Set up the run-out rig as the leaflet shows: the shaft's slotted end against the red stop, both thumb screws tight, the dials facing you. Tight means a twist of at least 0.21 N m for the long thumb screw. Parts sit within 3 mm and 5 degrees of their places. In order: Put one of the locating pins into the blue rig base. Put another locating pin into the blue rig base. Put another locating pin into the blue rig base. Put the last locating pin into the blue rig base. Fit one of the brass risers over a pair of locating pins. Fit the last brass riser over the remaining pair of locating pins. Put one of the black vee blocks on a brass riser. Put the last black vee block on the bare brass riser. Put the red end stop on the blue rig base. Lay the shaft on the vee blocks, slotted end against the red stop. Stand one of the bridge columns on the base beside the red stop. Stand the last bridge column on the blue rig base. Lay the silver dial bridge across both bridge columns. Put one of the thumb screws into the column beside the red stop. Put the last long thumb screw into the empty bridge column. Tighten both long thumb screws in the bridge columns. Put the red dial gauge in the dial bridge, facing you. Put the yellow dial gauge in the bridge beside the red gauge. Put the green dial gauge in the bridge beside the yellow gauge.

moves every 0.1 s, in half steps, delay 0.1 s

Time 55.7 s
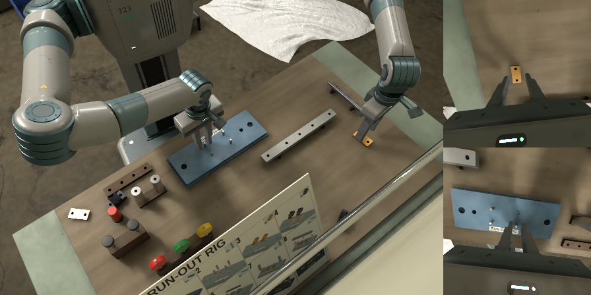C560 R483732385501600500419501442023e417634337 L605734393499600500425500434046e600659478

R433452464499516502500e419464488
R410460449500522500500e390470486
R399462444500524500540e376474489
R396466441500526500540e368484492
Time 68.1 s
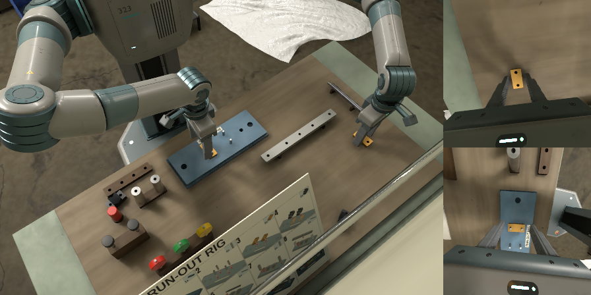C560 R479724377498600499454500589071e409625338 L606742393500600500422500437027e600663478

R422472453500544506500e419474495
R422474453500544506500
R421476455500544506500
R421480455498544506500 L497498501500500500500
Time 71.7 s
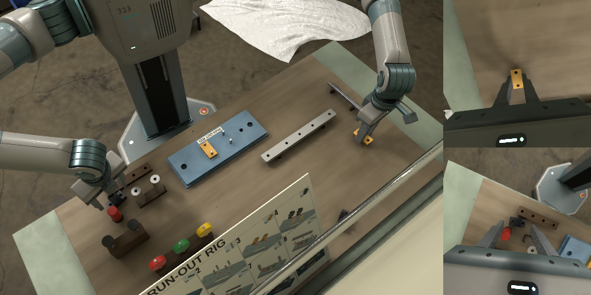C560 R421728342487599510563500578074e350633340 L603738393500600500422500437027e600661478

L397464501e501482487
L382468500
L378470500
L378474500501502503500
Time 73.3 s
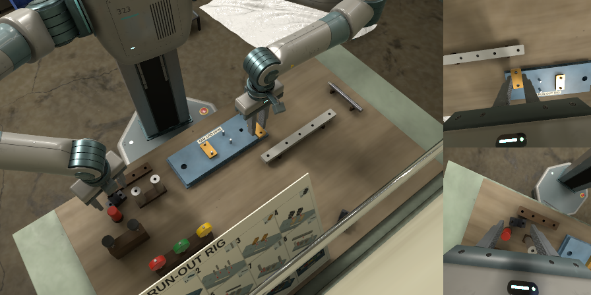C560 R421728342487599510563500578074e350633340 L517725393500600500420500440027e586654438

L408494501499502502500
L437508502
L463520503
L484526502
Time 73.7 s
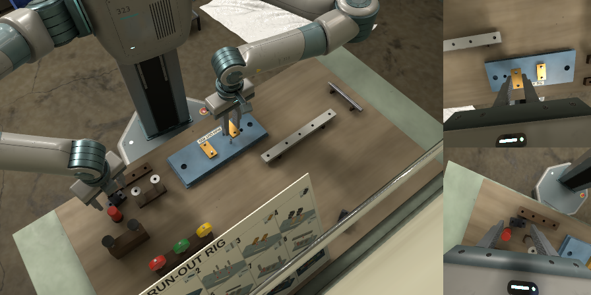C560 R421729342487599510563500578074e350633340 L502726392500600500419500441027e579655427

L495522502
hold
L501504503
hold
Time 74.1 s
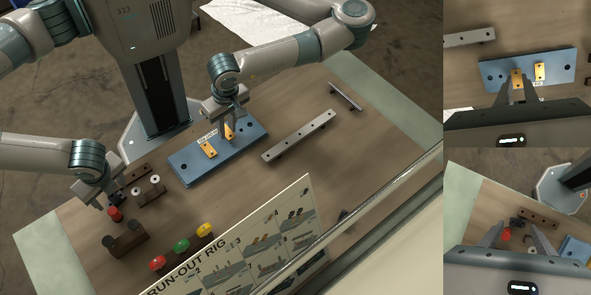C560 R421729342487599510563500578074e350633340 L501730392500600500419500441027e578657426

hold
hold
hold
hold
L501498503
hold
hold
L501498503
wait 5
L499500502
L499504502
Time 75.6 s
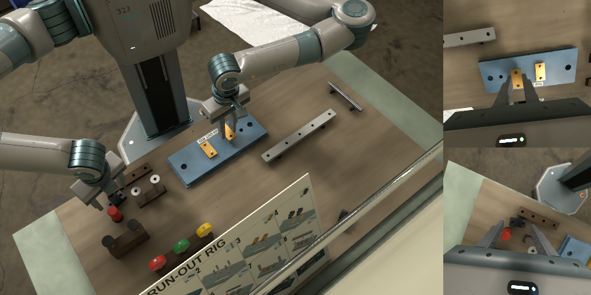C560 R421729342487599510563500578074e350633340 L501730393500600500419500441027e579657427

L497508501
L499510502
L499510502
L499510502
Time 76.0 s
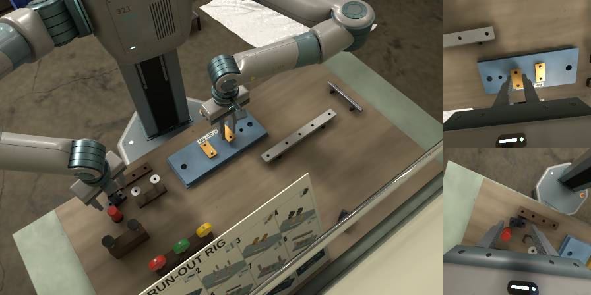C560 R421729342487599510563500578074e350633340 L501732392500600500419500441027e578659426

L499510502
L499510502
L501510503
L501510503
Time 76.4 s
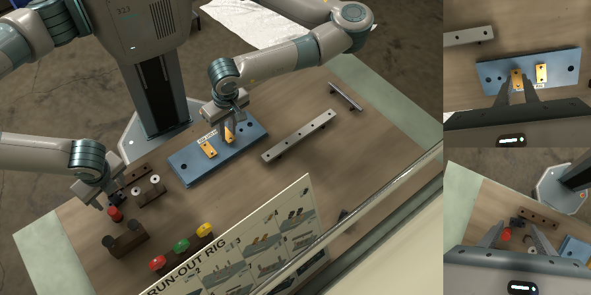C560 R421729342487599510563500578074e350633340 L501734392500600500419500441027e578660426

L501510503
L499510502
L499510502
L499508502
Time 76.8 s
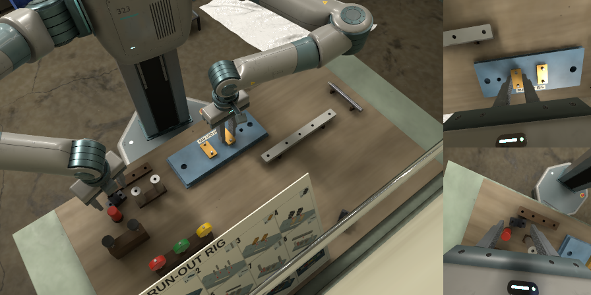C560 R421729342487599510563500578074e350633340 L501736392500600500419500441027e578662426

L501508503
hold
hold
L501498503
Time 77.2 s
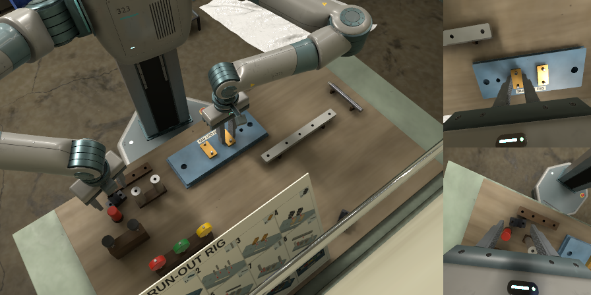C560 R421729342487599510563500578074e350633340 L501737392500600500419500441027e578662426

hold
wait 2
L499498502500500500516
hold
hold
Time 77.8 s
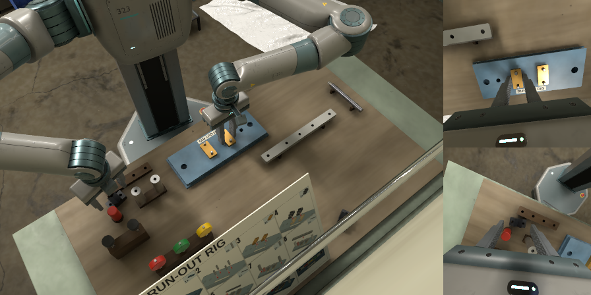C560 R421729342487599510563500578074e350633340 L501737392500600500419500441043e578662426

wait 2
L501492503
L501480503
L504462500499496502500
L511446494499492504500
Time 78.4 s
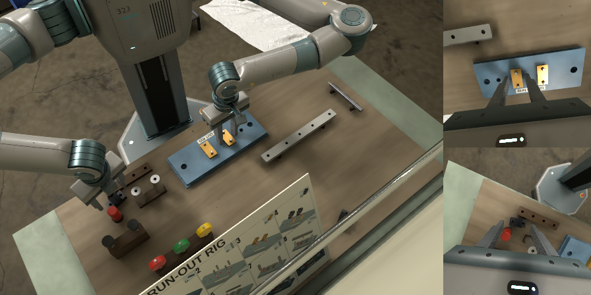C560 R421729342487599510563500578074e350633340 L501735392500600500419500441043e578660426

L527448480500480506500
L543464467500468511500
L552480458499460513500
L558492454499458515503
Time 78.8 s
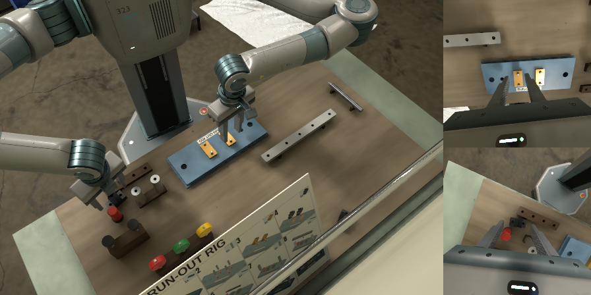C560 R421729342487599510563500578074e350633340 L506727388495600499429496430043e583658433

L558496454499458515500
L556498453499458515500
L556496453499458515500
L559496452497458514500e519508535
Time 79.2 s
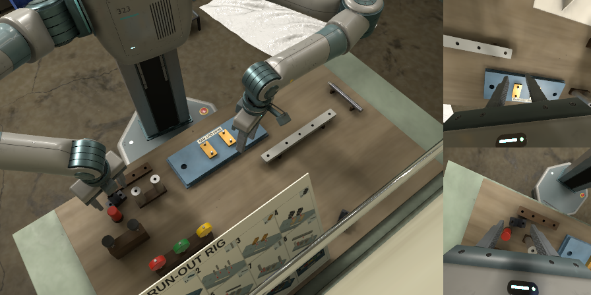C560 R421729342487599510563500578074e349633340 L517726379486599497451490414046e588660441

L559496452497456514500
L559498452499456515500
L557496451499456515500
L558496449497458514500
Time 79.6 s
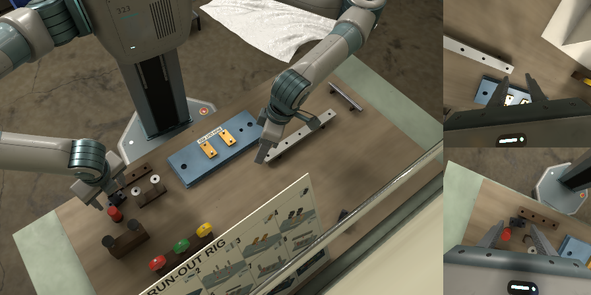C560 R421728342487599510563500578074e350633340 L527726370478597491477486404046e590662446

L558496449498458512500
L559496452499458513500
L559496452499456515500e503504508
L560496450497456514500
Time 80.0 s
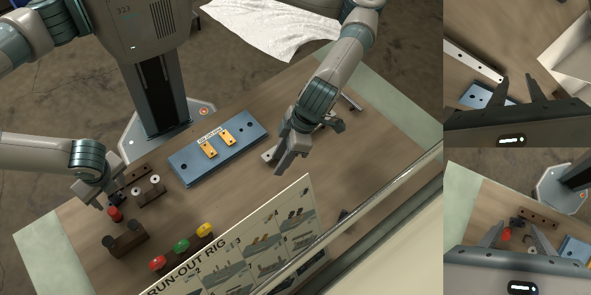C560 R421728342487599510563500578074e350633340 L538726360473595485505485401046e592664449

L560494450497456514500
L558496449497458514500
L560496450497458514500
L560496450499458513500
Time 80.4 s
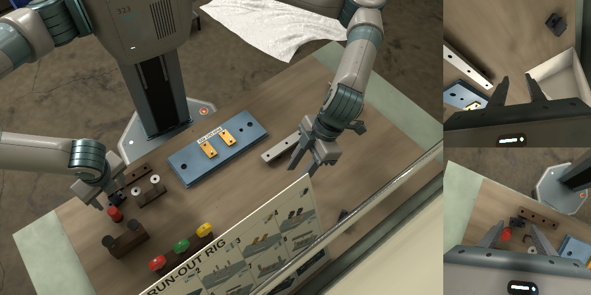C560 R421728342487599510563500578074e349633340 L549725351470592476533486407046e592665449

L560496450499456513500
L560496450499456515500
L560496450497456514500e494504487
L562494451497458514500
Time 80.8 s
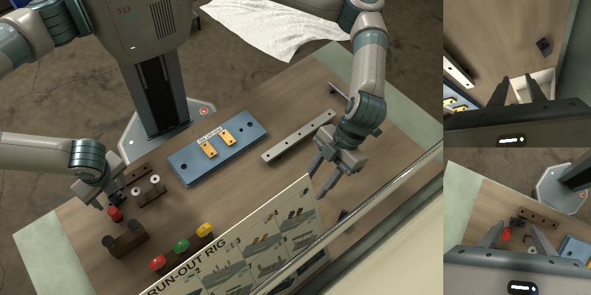C560 R421728342487599510563500578074e349633340 L560725341469589467559491420046e591667448

L562494449498458512500
L562494449498456512500
L556498453498458512500
L552502458498464512500
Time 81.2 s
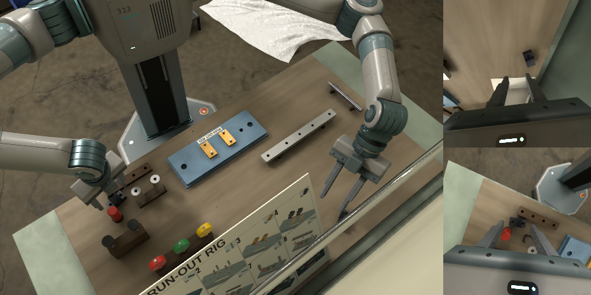C560 R421728342487599510563500578074e349633340 L572724331472586458579496439046e589667445

L539508470499474508500
L522514483499484504500
L507514494
R499498502
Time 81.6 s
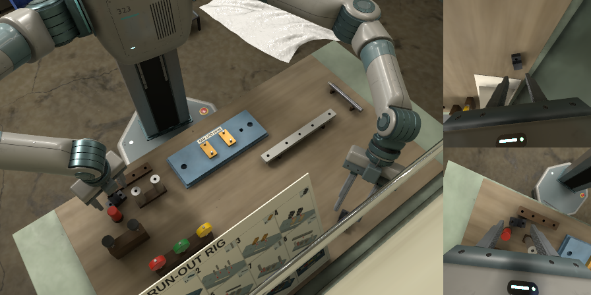C560 R421729342487599510563500578074e349633340 L578726326474585454587500451046e588669443

hold
L499498504500500500500
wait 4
L499496502
L497496501
hold
hold
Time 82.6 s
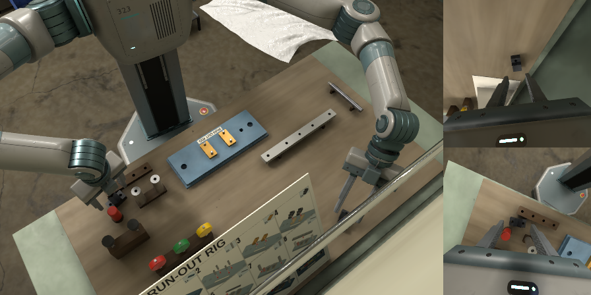C560 R421728342487599510563500578074e350633340 L578727326474585454587500451046e588670443

hold
L502508501
L502522501
L502534501e494512489
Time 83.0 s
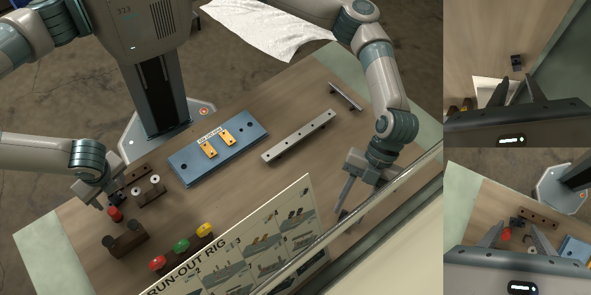C560 R421728342487599510563500578074e350633340 L579729326474585454587500451046e588670442

L502542501
L501544503
L501544503
L501534503
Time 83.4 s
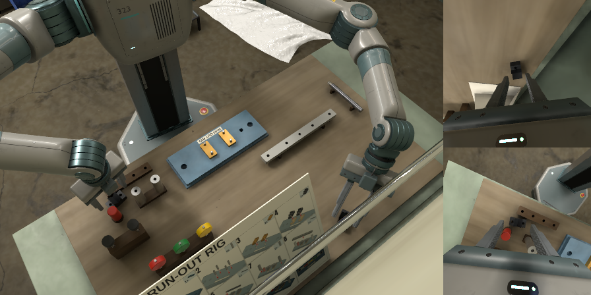C560 R421728342487599510563500578074e350633340 L579737326474585454587500451046e587674442

L499524502
L499512502
L499504502
hold
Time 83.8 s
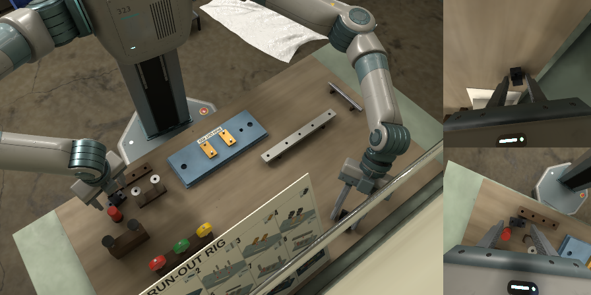C560 R421728342487599510563500578074e350633340 L579740326474585454587500451046e587676442

hold
L497498501500500500472
hold
hold
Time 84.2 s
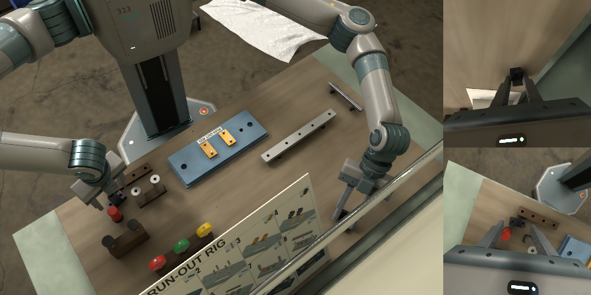C560 R421728342487599510563500578074e350633340 L579740326474585454587500451027e587676442

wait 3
L497486503
L493474506500504500500
L478464517500514500500
L460464532500526500500
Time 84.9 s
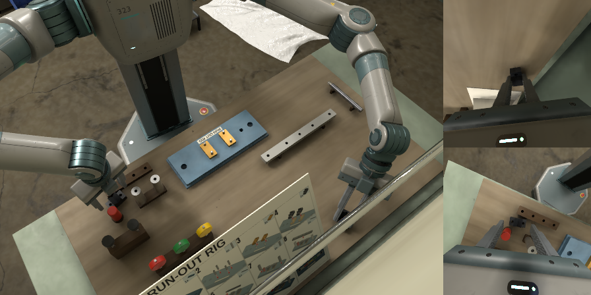C560 R421729342487599510563500578074e350633340 L578738326473585454587500450028e587674442

L447472544500536500500
L438478549499542502500
L432484553499544502500e505498508
L432486553500546500500
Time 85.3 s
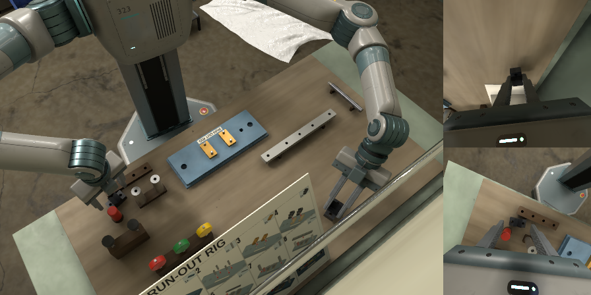C560 R421728342487599510563500578074e349633340 L569734334464585461573500432028e589674446

L434486554500546500500
L432488555500546500500
L434488556499544502500
L434486554499544502500
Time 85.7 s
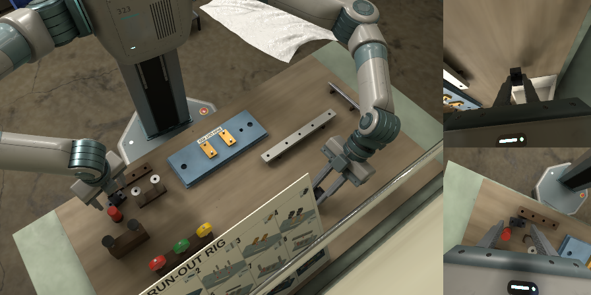C560 R421728342487599510563500578074e349633340 L556732343455585473551500414028e590674447

L436486555500546500500e495500490
L436486555502546501500e494496487
L436486555502546501500e493494485
L436486555500544500500
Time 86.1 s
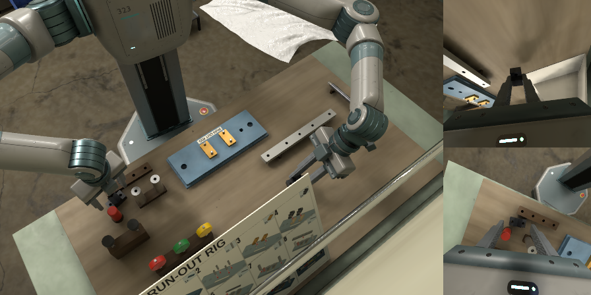C560 R421729342487599510563500578074e350633340 L545730353449585487525500403028e590673447

L436486555500544500500
L438488556500544500500
L438488556502546501500
L440488556502546501500
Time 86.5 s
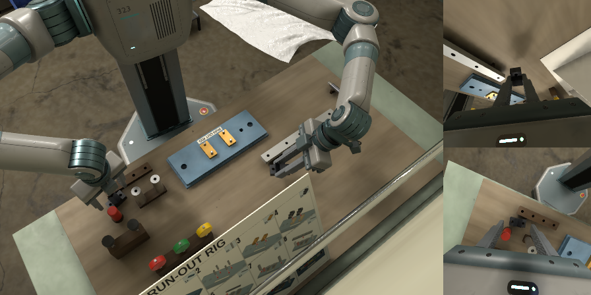C560 R421728342487599510563500578074e350633340 L533728363447585501497500400028e589673444

L440486556500544500500e488498476
L440488556500544500500e488496476
L440488556499544502500e485494471
L443488555501546503500
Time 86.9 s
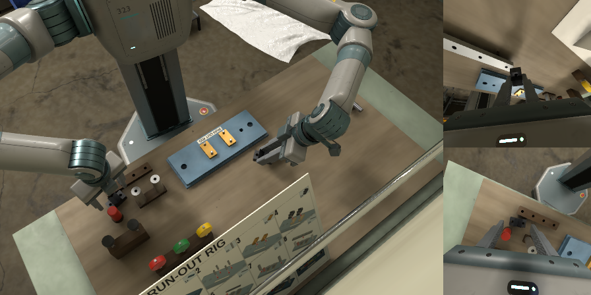C560 R421728342487599510563500578074e350633340 L522727373450585516468500405028e587673441

L443486555502544501500
L443486555500544500500
L443488555500544500500
L443488553500544500500
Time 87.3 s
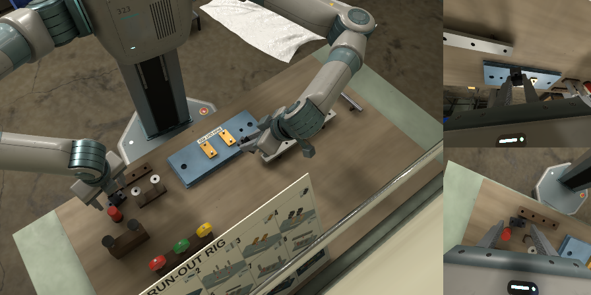C560 R421729342487599510563500578074e350633340 L512725383457585530443500418028e584673435

L446488552502544501500
L449490549500542500500e473496460
L460504538500532500500
L475518525500520500500
